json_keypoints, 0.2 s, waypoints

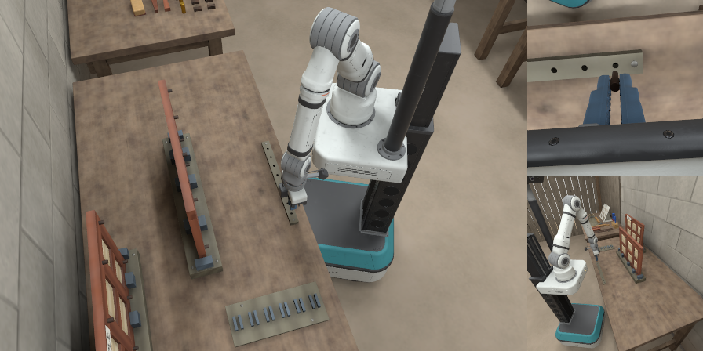R 213 349 73, 0 0 -100, -42 91 0, 9. Base. Camera 177 1111 1334, 9 -56 -82, -99 -16 0
{"arm": {"points": [213.2, 348.8, 193.1, 219.4, 335.9, 73.1, 207.1, 362.1, 73.1]}, "base": [0.0, 0.0, 0.000]}

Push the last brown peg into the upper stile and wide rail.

{"arm": {"points": [213.9, 349.9, 195.3, 218.2, 340.9, 75.3, 209.7, 359.0, 75.3]}, "base": [0.9, 0.0, 0.000]}
